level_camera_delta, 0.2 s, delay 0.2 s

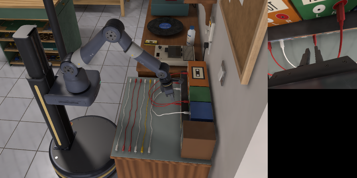R 179 1080 1078, 29 96 0, 1 0 -100, 18. Base. Camera 1154, -3 68 73, 100 5 0

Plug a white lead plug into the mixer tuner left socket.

R432496573500438500500 B500500500
